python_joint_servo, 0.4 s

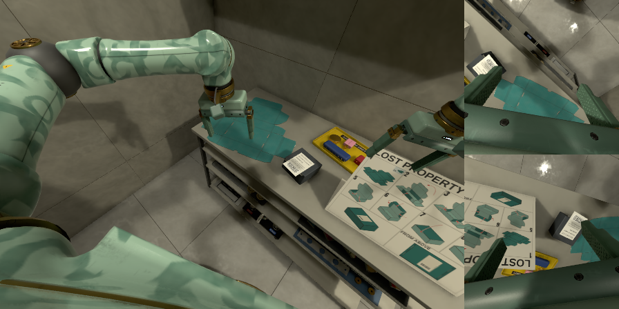R joints 94 48 -89 88 129 -101 64, 519 -256 350, -1 18 -98, -12 98 18, 110. L joints 94 44 -90 105 122 -96 96, 463 163 346, 2 -17 -98, -11 98 -18, 110. Torso joints 388. Base. Head 21 51. Camera 120 26 709, 58 22 -78, 36 -93 0
right.servo_j([1.637, 0.834, -1.554, 1.528, 2.251, -1.771, 1.113])
right.gripper.move(0.110)
left.servo_j([1.640, 0.769, -1.578, 1.831, 2.136, -1.672, 1.676])
left.gripper.move(0.110)
torso.move(0.388)
base.move(0.000, 0.000, 0.000)
head.move(0.365, 0.897)

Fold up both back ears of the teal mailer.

right.servo_j([1.638, 0.832, -1.555, 1.528, 2.250, -1.771, 1.115])
left.servo_j([1.639, 0.771, -1.577, 1.831, 2.136, -1.672, 1.673])
base.move(0.016, 0.027, -0.016)
